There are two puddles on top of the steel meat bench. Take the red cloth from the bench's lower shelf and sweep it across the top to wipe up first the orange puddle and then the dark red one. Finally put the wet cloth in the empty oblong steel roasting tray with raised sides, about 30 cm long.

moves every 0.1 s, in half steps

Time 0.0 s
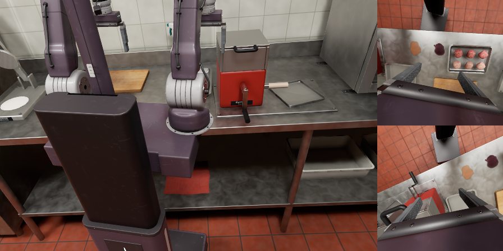C537 R512599504500600500402500518110e499525442 L413597520500600500402500518110e404524457

R499498497 L499498497
R499498490 L503500492
R499498480 L508502481
R499498461 L517504463500498500500
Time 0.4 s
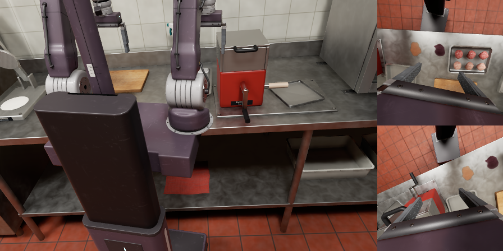C537 R512599502500600500402500518110e498524440 L414598518500600500402500518110e404523456

R502498439 L527506444500496500500
R508498422 L539508425500494500500
R522498412 L548510409500492500500
R540498414 L551512404500492500500
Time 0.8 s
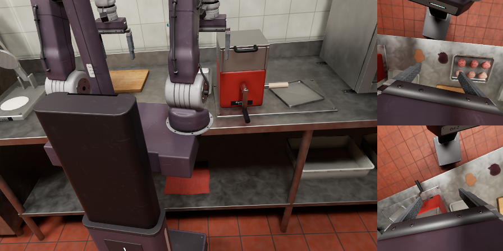C537 R515599486500600501402500518110e496520427 L423600502499600501401499513110e404520444

R558498423 L552514403498494499500
R573500433 L552516403498494499500
R584500438 L551516404498492499500
R589498441 L552514405498492499500
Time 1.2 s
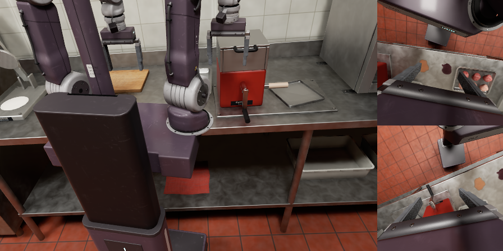C537 R530599472499600501402499518110e496519419 L434603482499600501400499508110e400519431

R592498440 L551514404497494498500
R593500442 L551514404497494498500
R593500442 L551516404498492499500
R592500440 L549514410498492499500
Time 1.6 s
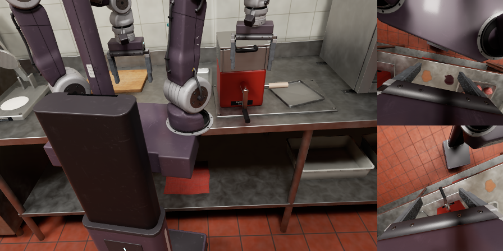C537 R549599459499600501402499518110e500520420 L444607462499600502400499503110e395519427

R593498442 L544512421497494498500
R593498442 L532508440
R591500442 L521506461497498498500
R583500447 L511502479
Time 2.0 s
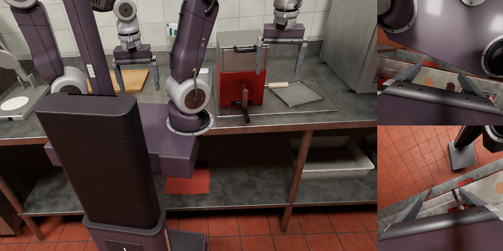C537 R568599447499600501402499518110e509521422 L451608451500600501400500500110e394519429

R574498453
R555498464
R537498476
R519498489
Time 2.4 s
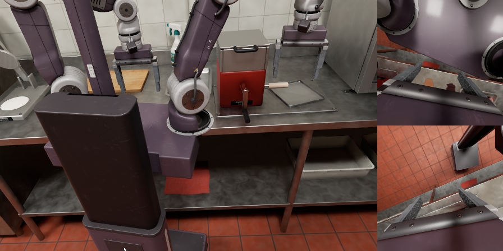C537 R578599440499600500402499518110e518524422 L451608450500600500400500500110e395519429

R508498495
R500500500 L497500501
hold
hold
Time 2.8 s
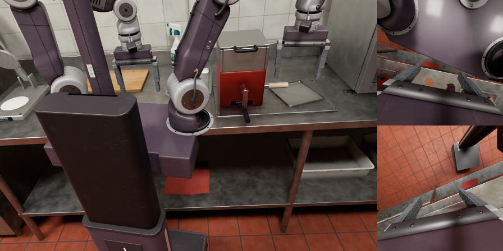C537 R579599440500600500402500518110e518524422 L451608450500600500400500500110e395519429

hold
hold
R496496502
R495496504 L496498502
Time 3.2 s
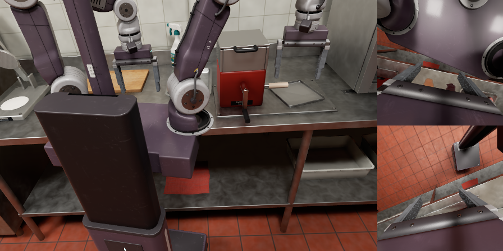C537 R579599440500600500402500518110e518524422 L451608450500600500400500500110e395519429

hold
hold
hold
R497500501 L497502501
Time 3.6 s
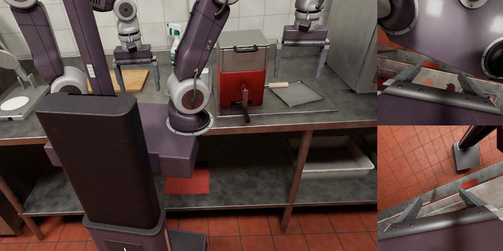C537 R579599440500600500402500518110e518524422 L451608450500600500400500500110e394519429

R497506501e500508500 L497508501e500508500
R497514501e500516500 L497516501e500516500
R497522501e500524500 L497522501e500524500
R497528501e500530500 L499528502e500530500
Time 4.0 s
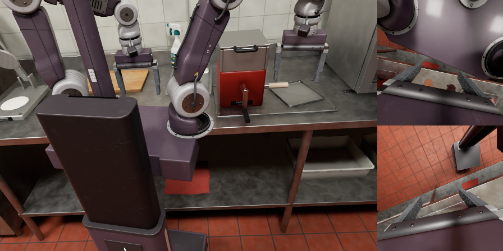C537 R579603440500600500402500518110e518527422 L451612450500600500400500500110e395522429

R499534502e500538500 L499536502e500538500
R499540502e500542500 L497542501e500542500
R497548501e500542500 L497548501e502542501
R497552501e500542500 L497552501e503542502
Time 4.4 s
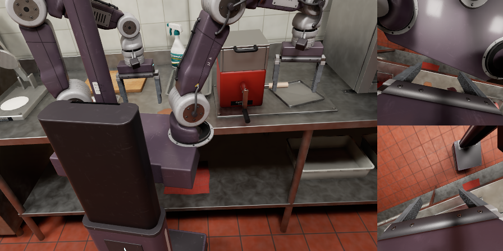C537 R579612440500600500402500518110e518535422 L451622450500600500400500500110e395531429

R497546501e500542500 L497546501e502542501
R497542501e500542500 L499544502e500542500
R497540501e500542500 L499542502e500542500
R497540501e500542500 L497542501e500542500
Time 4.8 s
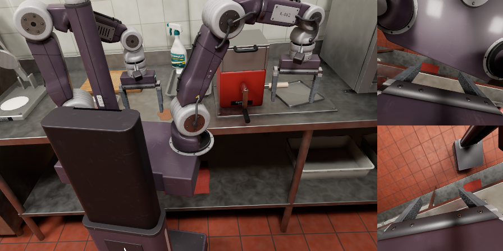C537 R579622440500600500402500518110e518544422 L451632450500600500400500500110e395539429

R499538502e500542500 L497538501e498542499
R499538502e500542500 L497540501e498542499
R497538501e500542500 L497540501e498542499
R497542501e500542500 L497542501e500542500
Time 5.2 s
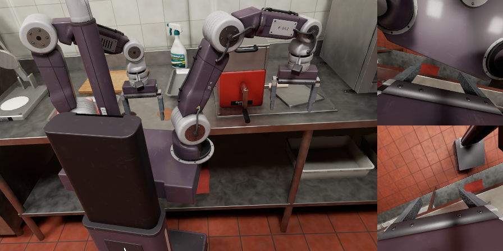C537 R579631440500600500402500518110e518553422 L451640450500600500400500500110e395548429

R497540501e500542500 L497542501e500542500
R497538501e500542500 L499540502e500542500
R497538501e498542499 L499538502e498542499
R499542502e500542500 L497542501e500542500
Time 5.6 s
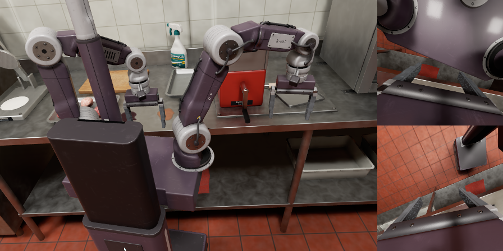C537 R579639440500600500402500518110e518562422 L451649450500600500400500500110e395557429

R499542502e500542500 L497544501e500542500
R497540501e500542500 L497542501e500542500
R497538501e498542499 L497540501e498542499
R497538501e500542500 L499538502e498542499
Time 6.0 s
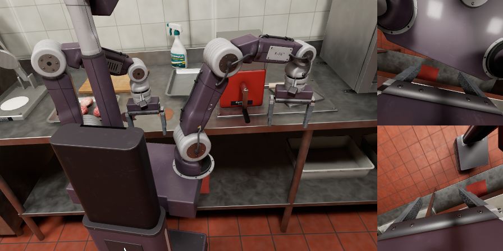C537 R579648440500600500402500518110e518571422 L451658450500600500400500500110e395566429

R497540501e500542500 L499542502e500542500
R499540502e500542500 L499542502e500542500
R499542502e500542500 L497542501e500542500
R497540501e500542500 L497540501e498542499
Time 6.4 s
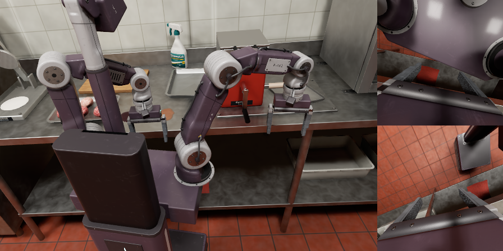C537 R579657440500600500402500518110e518580422 L451667450500600500400500500110e395575429

R497540501e500542500 L497542501e500542500
R497540501e500542500 L497542501e500542500
R499540502e500542500 L497542501e500542500
R499540502e500542500 L499540502e500542500
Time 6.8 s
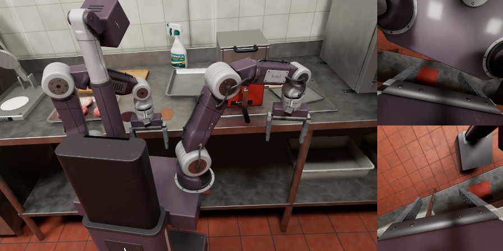C537 R579666440500600500402500518110e518589422 L451676450500600500400500500110e395584429

R497540501e500542500 L499540502e500542500
R497540501e498542499 L498542499e500542500
R497540501e500542500 L498540499e498542499
R497540501e500542500 L499540502e498542499
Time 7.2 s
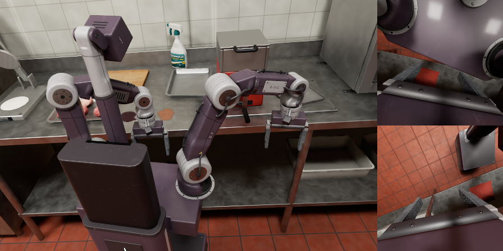C537 R579675440500600500402500518110e518597422 L451684450500600500400500500110e395593429

R499540502e500542500 L499542502e500542500
R499540502e500542500 L499542502e500542500
R497536501e500542500 L497536501e498542499
R498528499e498542499 L497528501e494542498
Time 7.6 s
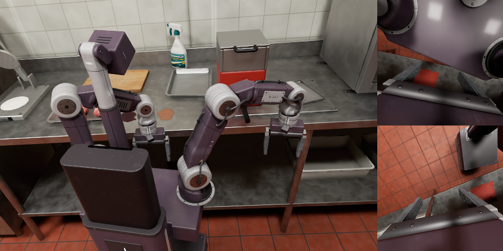C537 R579683440500600500402500518110e518606422 L451693450500600500400500500110e395601429

R498518499e498532499 L498520499e496532499
R499512502e500518500 L498514499e500518500
hold
hold
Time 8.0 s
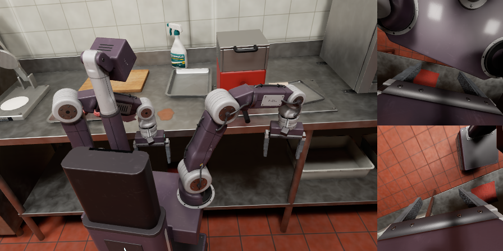C537 R579685440500600500402500518110e518611422 L451695450500600500400500500110e394606429

hold
R497502501 L499502502
R497506501e500506500 L499508502e500508500
R498512499e500514500 L497514501e500516500
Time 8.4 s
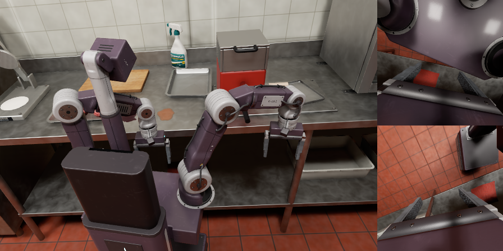C537 R579686440500600500402500518110e518611422 L451696450500600500400500500110e395606429

R498520499e500522500 L497522501e498524499
R499528502e500528500 L499528502e500530500
R499534502e500536500 L499536502e500536500
R499540502e500540500 L499542502e500540500
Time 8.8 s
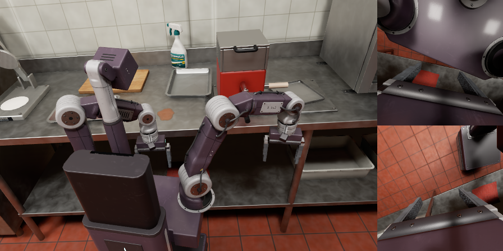C537 R579693440500600500402500518110e518617422 L451703450500600500400500500110e395612429

R497548501e500542500 L497548501e502542501
R497552501e500542500 L498550499e502542501
R499548502e500542500 L500548500e502542501
R499542502e500542500 L499542502e500542500
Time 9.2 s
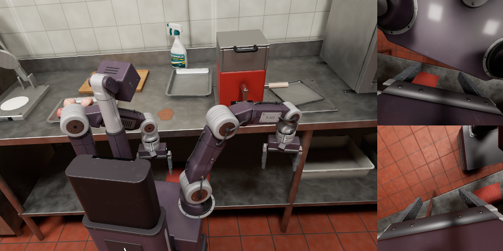C537 R579704440500600500402500518110e518626422 L451713450500600500400500500110e395621429

R497538501e500542500 L497540501e498542499
R498538499e498542499 L497540501e498542499
R498540499e500542500 L500542500e500542500
R499542502e500542500 L500544500e502542501
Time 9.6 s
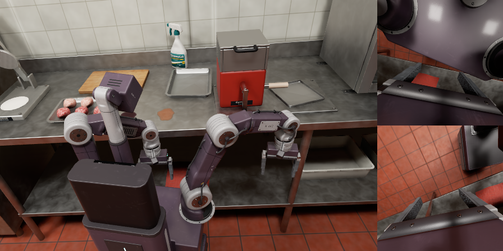C537 R579712440500600500402500518110e518635422 L451722450500600500400500500110e395630429

R499540502e500542500 L499542502e500542500
R499538502e500542500 L497540501e498542499
R498542499e500542500 L497542501e498542499
R498542499e500542500 L498542499e500542500
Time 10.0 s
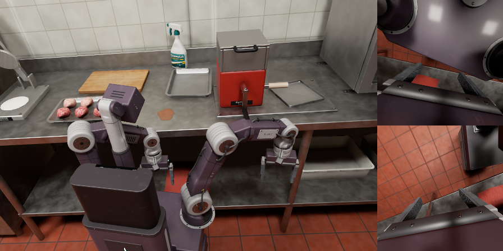C537 R579721440500600500402500518110e518644422 L451731450500600500400500500110e395639429

R497540501e500542500 L499540502e500542500
R499538502e500542500 L499538502e500542500
R499542502e500542500 L499542502e500542500
R499542502e500542500 L500544500e500542500
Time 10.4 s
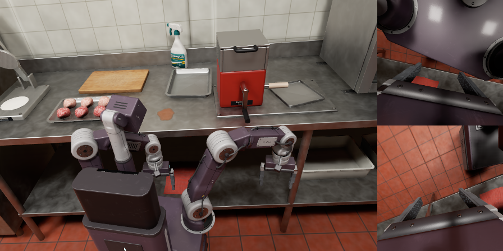C537 R579730440500600500402500518110e518653422 L451740450500600500400500500110e395648429

R497540501e500542500 L498542499e500542500
R498538499e500542500 L497540501e498542499
R498540499e500542500 L497542501e500542500
R499540502e500542500 L500542500e500542500
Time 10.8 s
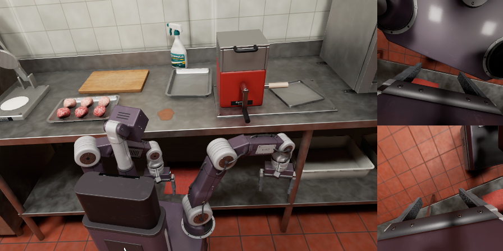C537 R579739440500600500402500518110e518661422 L451749450500600500400500500110e395657429

R499538502e500542500 L500540500e500542500
R499540502e500542500 L499540502e500542500
R500542500e500542500 L499542502e500542500
R498540499e500542500 L498540499e498542499
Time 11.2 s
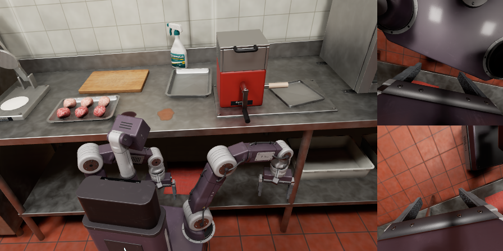C537 R579748440500600500402500518110e518670422 L451757450500600500400500500110e395665429

R498538499e498542499 L498540499e498542499
R499540502e500542500 L499542502e500542500
R499542502e500542500 L499542502e500542500
R499542502e500542500 L500542500e500542500
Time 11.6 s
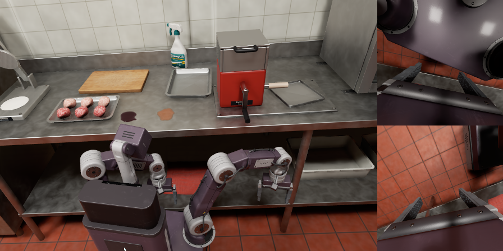C537 R579757440500600500402500518110e518679422 L451766450500600500400500500110e395674429

R498538499e500542500 L500540500e498542499
R498540499e500542500 L499542502e500542500
R500540500e500542500 L497540501e498542499
R499540502e500542500 L498540499e498542499
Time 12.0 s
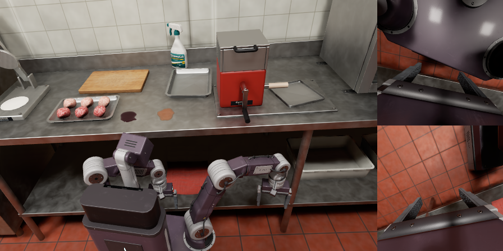C537 R579765440500600500402500518110e518688422 L451775450500600500400500500110e395683429

R499536502e500542500 L500538500e498542499
R497530501e498542499 L500532500e497542498
R500522500e498534499 L499524502e497534498
R500514500e500520500 L499516502e498522499
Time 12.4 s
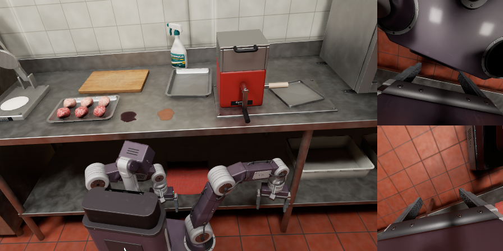C537 R579771440500600500402500518110e518696422 L451781450500600500400500500110e394692429

R499508502e500508500 Le500508500
hold
L498502499
R498500499
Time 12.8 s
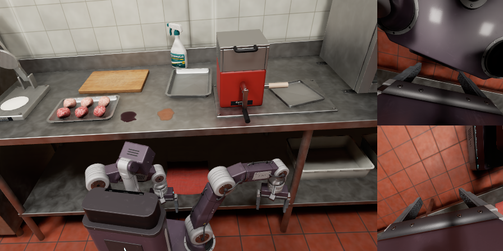C537 R579772440500600500402500518110e518698422 L451782450500600500400500500110e394693429

hold
hold
L502502511
L505506525503504499500
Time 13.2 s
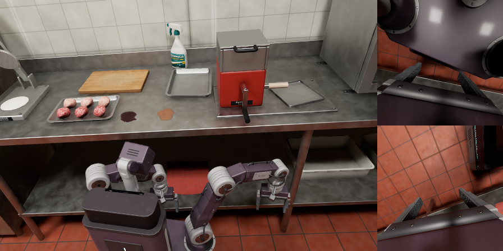C537 R579772440500600500402500518110e518697422 L451782452500600500400500501110e395693429

L508512546504510498500
L512518565506512499500
L516524585506516499500
L522526598507518497500
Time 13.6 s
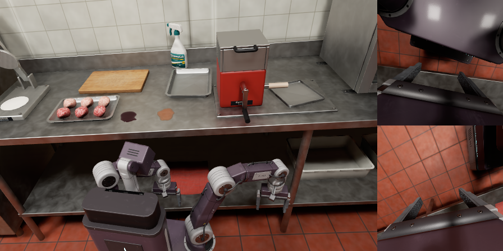C537 R579772440500600500402500518110e518697422 L454786466501600503401501511110e402692433

L523528604509520497500
L524528606509520497500
L524528606509520497500
L524528606509520497500
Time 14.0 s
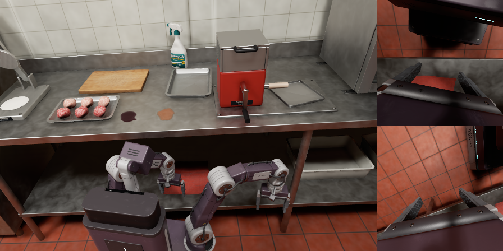C537 R579772440500600500402500518110e518697422 L459792488504600507403502525110e414695443

L522528605511520498500
L524526606511520498500
L524526606509522497500
L524528606509522497500
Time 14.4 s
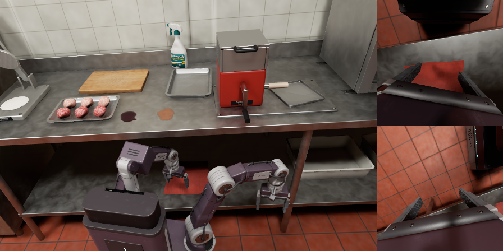C537 R579772440500600500402500518110e518697422 L464798510507599511408502540110e422701457

L524528606509520497500
L523526604510518495500
L521522592509518497500
L516518578508516498500
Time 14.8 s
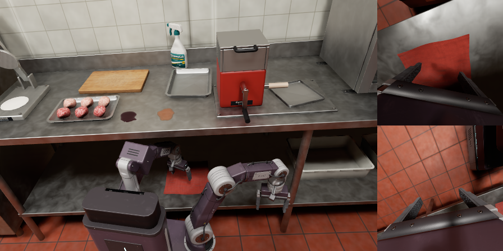C537 R579772440500600500402500518110e518697422 L469804530510598515414501552110e428710470

L513514556507510497500
L509508534507506497500
L505502518
hold
